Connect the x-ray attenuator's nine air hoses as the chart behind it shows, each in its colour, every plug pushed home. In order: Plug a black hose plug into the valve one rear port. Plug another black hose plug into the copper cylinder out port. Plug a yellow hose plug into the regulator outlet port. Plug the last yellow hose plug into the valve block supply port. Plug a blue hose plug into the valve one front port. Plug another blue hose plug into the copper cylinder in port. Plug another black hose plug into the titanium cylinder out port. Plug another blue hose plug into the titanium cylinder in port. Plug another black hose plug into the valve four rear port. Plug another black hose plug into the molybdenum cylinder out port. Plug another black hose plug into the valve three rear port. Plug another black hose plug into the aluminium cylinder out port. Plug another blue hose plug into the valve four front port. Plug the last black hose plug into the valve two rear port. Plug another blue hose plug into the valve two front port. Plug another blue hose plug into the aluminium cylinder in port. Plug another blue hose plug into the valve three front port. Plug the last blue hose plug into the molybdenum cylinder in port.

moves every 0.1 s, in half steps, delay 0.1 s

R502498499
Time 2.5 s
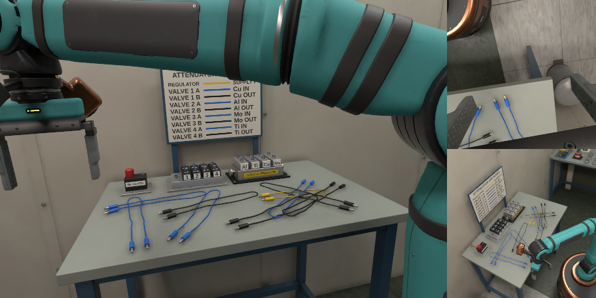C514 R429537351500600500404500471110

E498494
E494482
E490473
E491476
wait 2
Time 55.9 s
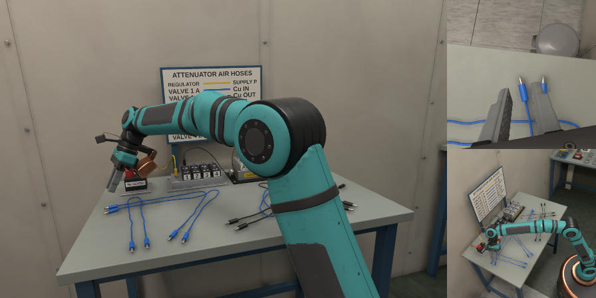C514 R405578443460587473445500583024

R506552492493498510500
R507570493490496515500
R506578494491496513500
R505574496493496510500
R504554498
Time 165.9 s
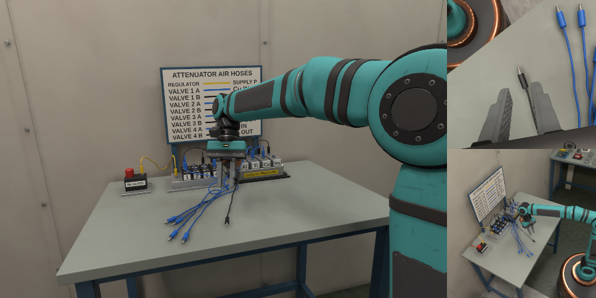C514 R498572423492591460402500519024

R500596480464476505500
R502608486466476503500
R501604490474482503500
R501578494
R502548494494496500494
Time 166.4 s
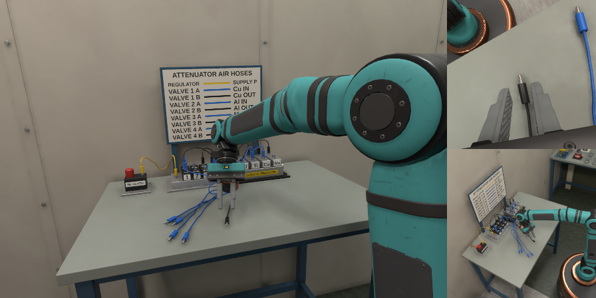C514 R498589421497582443400500506024

R502524498
hold
hold
R502498498500500500482
hold
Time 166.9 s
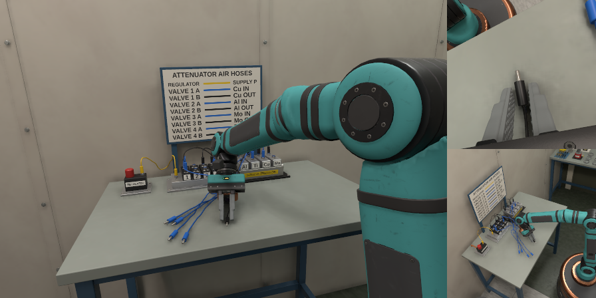C514 R498595420498581441400500505018

hold
hold
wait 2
R500484498
R500464500502500500500
R498426504504500500500
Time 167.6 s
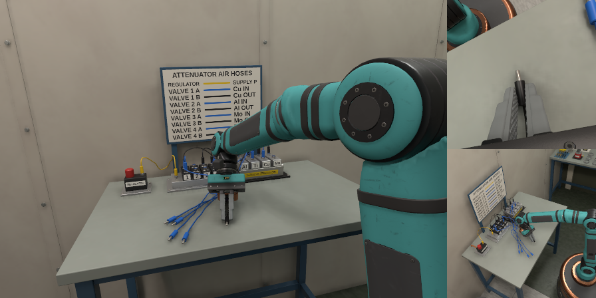C514 R498595420498581441400500505011

R495394512510498500500
R480374537522496501500
R465372566536496500500
R448388598554494500500
R436406624568492500500
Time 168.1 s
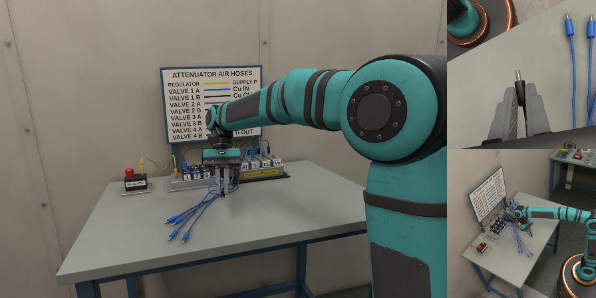C514 R494575426499588452400500503011

R428422640580490500500
R422430649588490501500
R422436652592490502500
R424438655594490505500
R428442658594488506500
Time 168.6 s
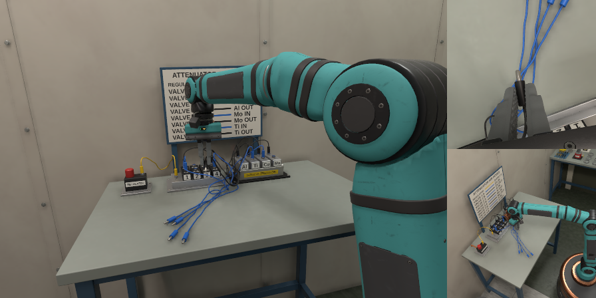C514 R481561453501600502400501497011

R436446664594488508500
R443452669594488509500
R452460673594488510500
R460480673585490511500
R467504666575490509500
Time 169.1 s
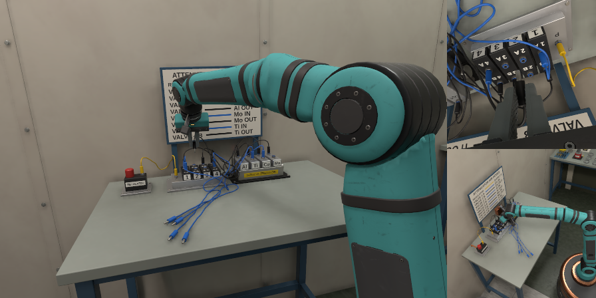C514 R469552485494582557401500490011

R475542642555492508500
R481576613540494505500
R489592573
R494592542
R499574520
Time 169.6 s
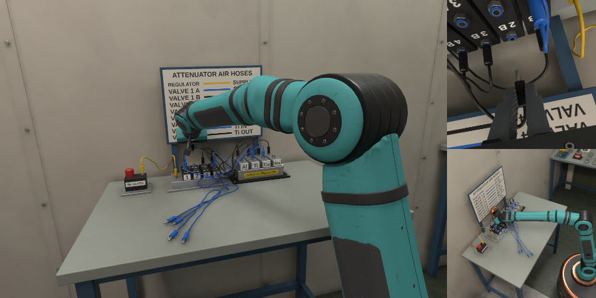C514 R464562509489560579401500486011

R501552508
R502530502
hold
R502504498
hold
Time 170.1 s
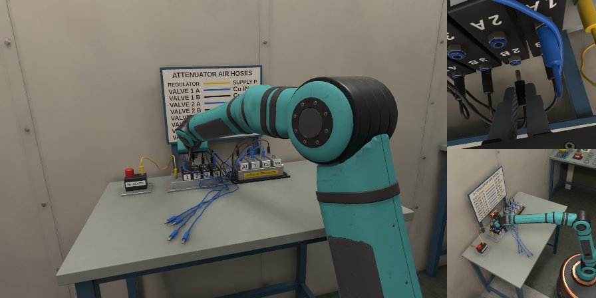C514 R464571511489559580401500486011

hold
hold
hold
hold
R502496498
R504496499
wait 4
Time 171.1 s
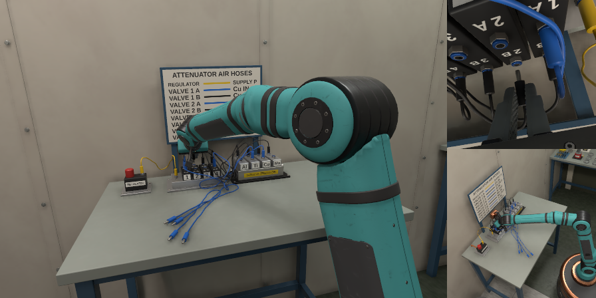C514 R465571511489559580401500486011

R502502498
R502506498
R502512498
R500514498
R500520498
R500524498
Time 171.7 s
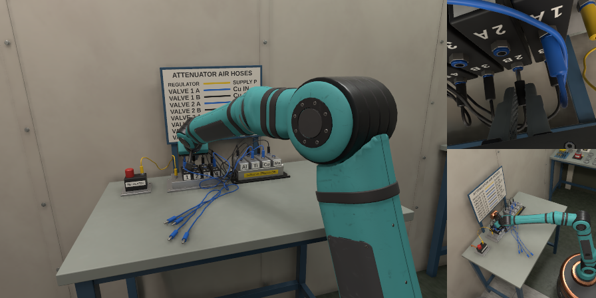C514 R465573511489559580401500486011

R502532498
R502538498
R502532498
R502526498496500499500
R502506498
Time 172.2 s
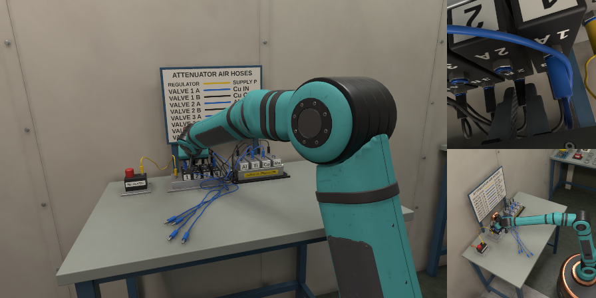C514 R464577511488557581401500486011

R502494498
R502492498
hold
R502492498
hold
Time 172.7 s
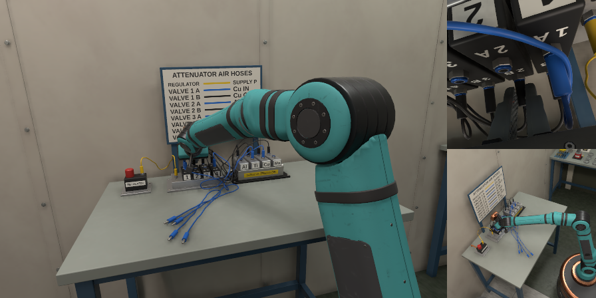C514 R464576511488559580401500486011

hold
R502492498502500500513
hold
hold
hold
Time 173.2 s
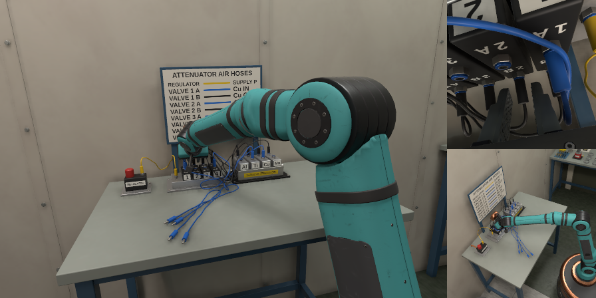C514 R464576511488559580401500486024

R503494492
R505482480
R507462454
R509442423498502500500
R508432390486508498500
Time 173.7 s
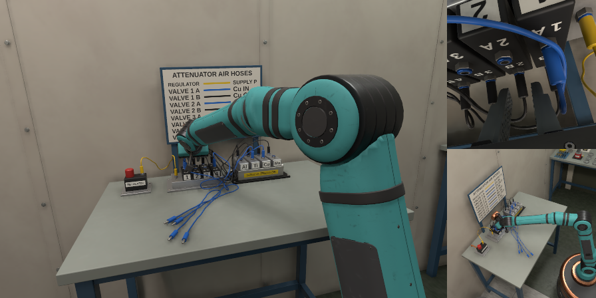C514 R465573507488559580401500486024

R506434361466520497500
R499450353444532499500
R492470352426540500500
R489488357416546503500
R485500362410548508500
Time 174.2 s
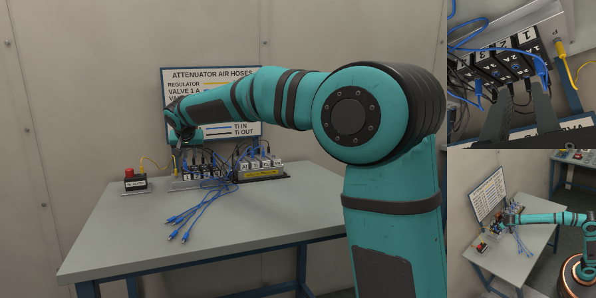C514 R465563482501578562400499502024

R482508365409548513500
R479512366408548520500
R478518368409548526500
R478522369411550532500
R478528370415550537500
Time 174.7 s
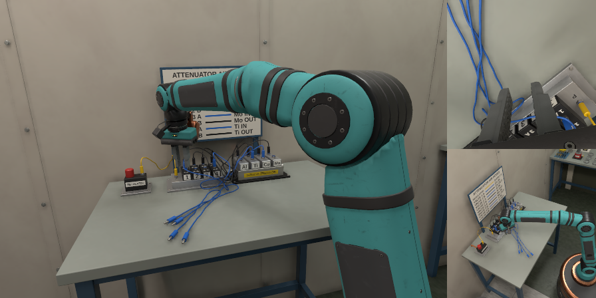C514 R462566457502600508406499535024

R478534368420548542500
R476540371431542541500
R479544380447534533500
R483542401465522523500
R487536428
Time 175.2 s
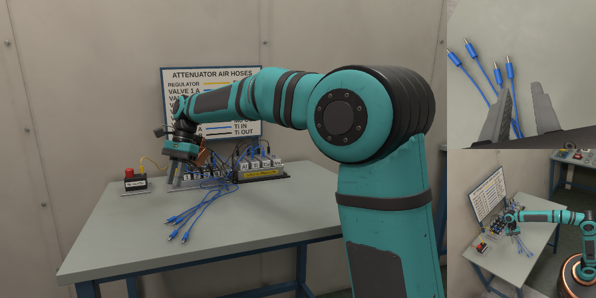C514 R457574433475591467420499560024

R493526455490506507500
hold
hold
R501500494
hold
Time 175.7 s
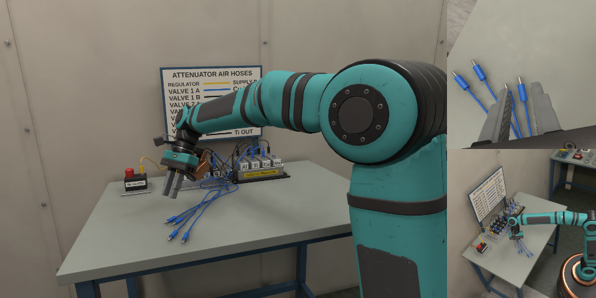C514 R456578426469588463422500563024

hold
hold
R497508490498500501496
R492520481495500504500
R489546473489498509500
R490566472483498514500
